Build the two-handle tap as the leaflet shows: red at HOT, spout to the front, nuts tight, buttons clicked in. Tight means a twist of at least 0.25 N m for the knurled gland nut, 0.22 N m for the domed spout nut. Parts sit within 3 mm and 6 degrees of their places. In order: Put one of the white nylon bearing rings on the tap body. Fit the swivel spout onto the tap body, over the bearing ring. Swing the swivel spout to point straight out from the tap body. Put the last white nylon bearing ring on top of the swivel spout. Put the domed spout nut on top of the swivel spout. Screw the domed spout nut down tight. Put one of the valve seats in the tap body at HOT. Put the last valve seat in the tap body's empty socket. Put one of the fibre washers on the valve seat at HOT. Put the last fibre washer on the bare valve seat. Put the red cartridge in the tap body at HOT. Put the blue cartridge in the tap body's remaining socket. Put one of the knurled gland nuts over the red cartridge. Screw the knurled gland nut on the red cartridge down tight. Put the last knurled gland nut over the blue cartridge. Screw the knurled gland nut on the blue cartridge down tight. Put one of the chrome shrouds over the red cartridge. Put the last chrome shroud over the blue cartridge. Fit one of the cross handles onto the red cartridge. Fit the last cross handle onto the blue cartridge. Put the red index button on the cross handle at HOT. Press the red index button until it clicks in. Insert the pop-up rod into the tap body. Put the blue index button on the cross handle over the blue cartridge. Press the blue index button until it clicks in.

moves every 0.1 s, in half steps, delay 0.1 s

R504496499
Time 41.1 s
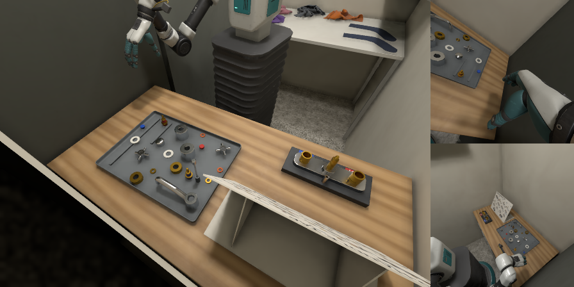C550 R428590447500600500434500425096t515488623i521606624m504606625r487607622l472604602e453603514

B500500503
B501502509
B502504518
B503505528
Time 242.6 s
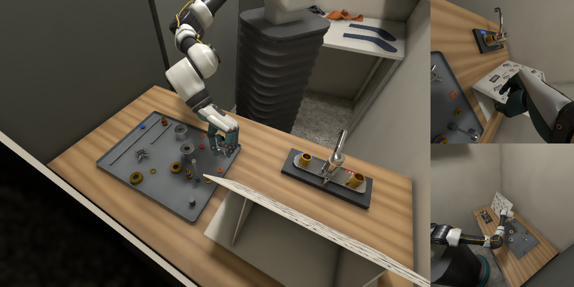C550 R501607338493587451598498483008t515529624i516562625m506543574r490540566l479539560e475561442

R458542502492492503500t500504500i501495500
R473550503494494502500t500505500i501495500
R484554503t500505500i501495500
R494548502499498503500t499505500i500495500
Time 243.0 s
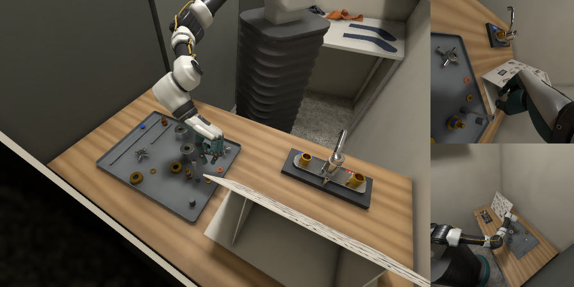C550 R492616337495584446599499489000t515535624i516556626m506543574r490540566l479539560e476563442

R499538503t499505500i500496500
R501528504t500505500
R501518504500500500500t501503499i501496499
R501508502t501508497i502491497m500500499r500500499l500500499
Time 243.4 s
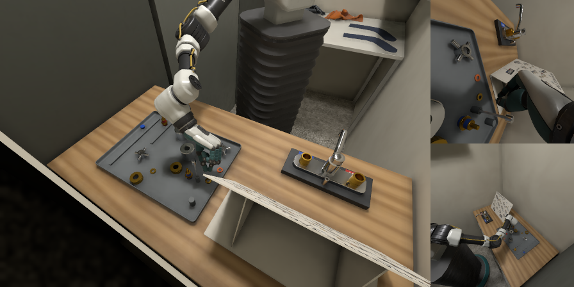C550 R491625338495584446599500490000t515540625i516552626m506543574r490540566l479539560e480567441

R501504502t501505498i501493498m500500497r500500497l500500497
hold
Rm500500497r500500497l500500497
Rm500500497r500501498l500501498
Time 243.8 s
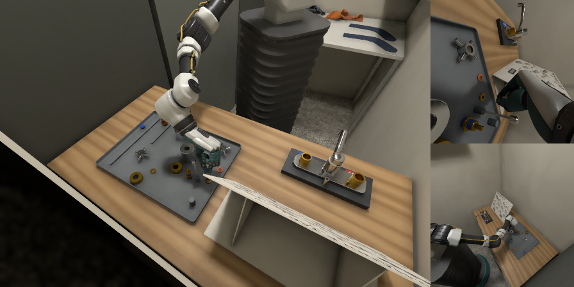C550 R490627338495584445599500490000t515540624i517551625m506543571r490540563l479539557e481568441

Rr500501498
Rt500504499i501496499
hold
Rt500504498
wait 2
R503508501
R501522502
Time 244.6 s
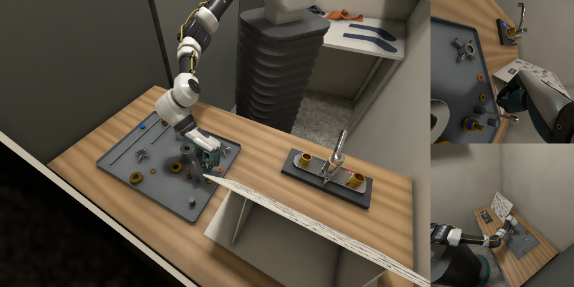C550 R490628337495584445599500490000t515539624i517551625m506543569r490541561l478540555e482568440

R499536503
R498542501501500502500i501497499
R500540500
R501530502t500504499
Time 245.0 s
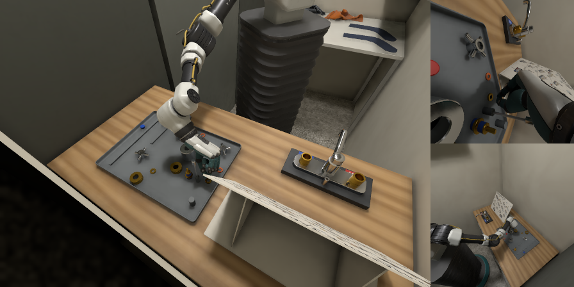C550 R490635337494584446599500490000t515539624i518550625m506543569r490541561l478540555e485571438

R501516504i500498499
hold
Rt501504499i500500499
Ri500501500m500500501r500500501
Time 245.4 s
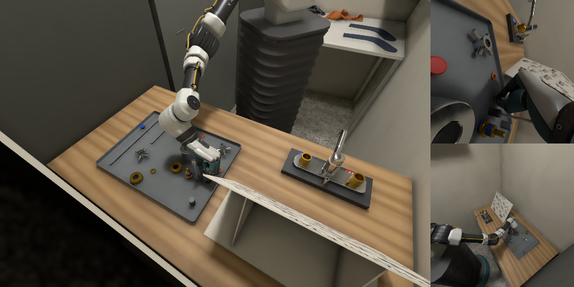C550 R490639337494584446599500490000t514538624i518549625m506543569r490541561l478540555e488572437

Rl501499501
Rt500504498
Rm500500501
hold
Ri500500499m500501500
Rt500505499m500500499r500500499l500500499
hold
R503496501i500501500m500500499
Rm500500499
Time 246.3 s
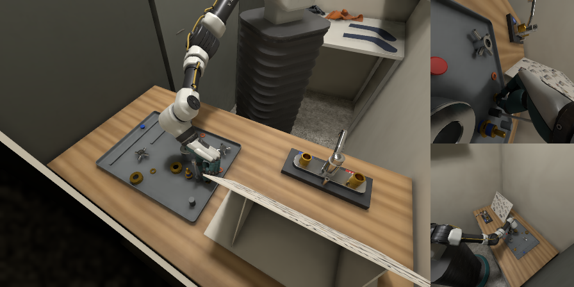C550 R490639337494584446599500490000t514537624i518548625m506544569r491541561l479540555e488572437

R501496504t500504498
R503496514
R502496523
R503496527
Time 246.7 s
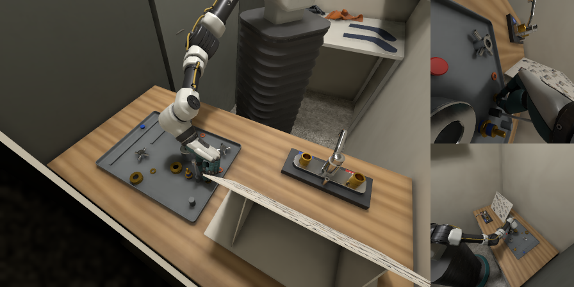C550 R490639339494584446599500490000t514537624i518548625m506544568r491541561l479540555e486572439

R501496527l500501500
R503496527
R503496527
R503496527i500502500
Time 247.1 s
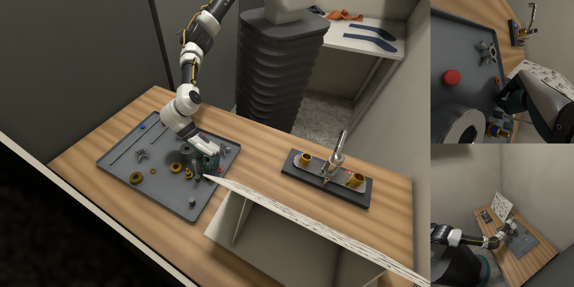C550 R490639343494584446599501490000t514537624i518548625m506544568r491541561l479540555e482572444

R503498527
R503496527
R503498527
R503498527t500504499i500502500
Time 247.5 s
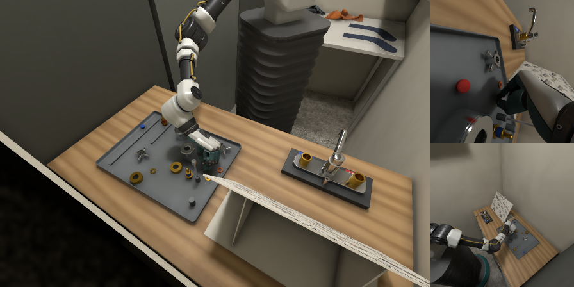C550 R490639348494584446599501490000t514537624i518549625m506544568r490541561l479540555e477569449

R502498525
R504498524
R503498522
R503498514
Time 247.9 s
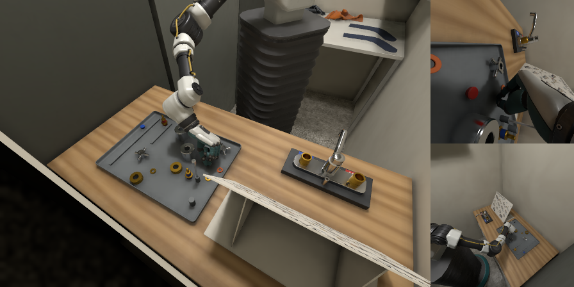C550 R490639353494584446599501490000t514537624i518549625m506544568r490541561l479540555e473566453

Ri500502500
hold
hold
R504484499500504500500
R504470492499506498500t500503499i500502500
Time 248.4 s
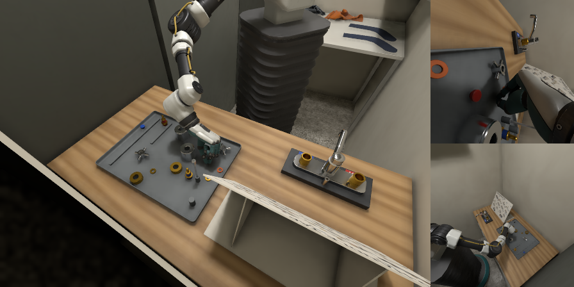C550 R490639355494584446599500490000t514537624i518549625m506544568r490541561l479540555e472565454

R502466474i500502500
R500470456500504500500i500502500
R502474444i500502500
R501478442i500502500
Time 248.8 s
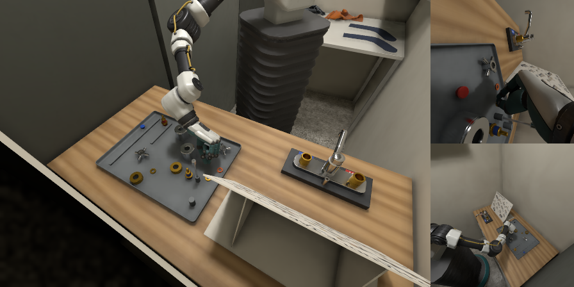C550 R490634350493584446599500487000t514537624i518549625m506544568r490541561l479540555e473565451

R501482453i500502500
R502486468i500502500
R501492485i500502500
R501494497500500500500i500502500
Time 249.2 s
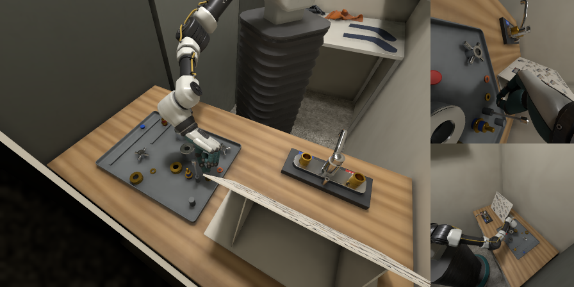C550 R490631339493584446599500486000t514537624i518549625m506544568r490541561l479540555e481569442

Ri500502500
Ri500502500
R503496501i500502500
Ri500502500
